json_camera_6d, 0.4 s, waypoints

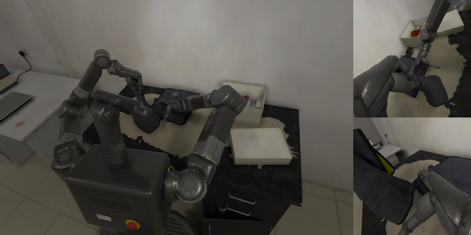R -100 -20 1132, -71 65 27, -30 -63 72, 96, tips 15 -36 106, 21 130 107, 4 131 108, -13 131 104, -30 123 86. L -193 -132 999, 16 79 59, -91 35 -22, 0, tips 17 -37 126, 18 -53 126, 7 -45 63, -10 -43 56, -22 -42 51. Base. Camera 870, -10 -71 -70
{"right": {"position": [-0.100, -0.020, 1.132], "rotation": [-0.634, -0.430, -0.643, -0.299, -0.630, 0.716], "gripper": 0.096, "thumb": [0.015, -0.036, 0.106], "index": [0.021, 0.130, 0.107], "middle": [0.004, 0.131, 0.108], "ring": [-0.013, 0.131, 0.104], "little": [-0.030, 0.123, 0.086]}, "left": {"position": [-0.193, -0.132, 0.999], "rotation": [0.380, 0.505, -0.775, -0.911, 0.351, -0.218], "gripper": 0.000, "thumb": [0.017, -0.037, 0.126], "index": [0.018, -0.053, 0.126], "middle": [0.007, -0.045, 0.063], "ring": [-0.010, -0.043, 0.056], "little": [-0.022, -0.042, 0.051]}, "base": [0.000, 0.000, 0.000]}

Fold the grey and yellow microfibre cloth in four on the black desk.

{"right": {"position": [-0.118, -0.012, 1.133], "rotation": [-0.634, -0.430, -0.642, -0.296, -0.632, 0.716], "gripper": 0.096, "thumb": [0.015, -0.037, 0.106], "index": [0.021, 0.130, 0.108], "middle": [0.004, 0.131, 0.108], "ring": [-0.013, 0.131, 0.104], "little": [-0.031, 0.125, 0.083]}, "left": {"position": [-0.192, -0.131, 0.999], "rotation": [0.381, 0.505, -0.775, -0.911, 0.350, -0.219], "gripper": 0.000, "thumb": [0.016, -0.054, 0.120], "index": [0.019, -0.038, 0.120], "middle": [0.007, -0.045, 0.063], "ring": [-0.010, -0.043, 0.056], "little": [-0.021, -0.042, 0.051]}, "base": [0.000, 0.000, 0.000]}
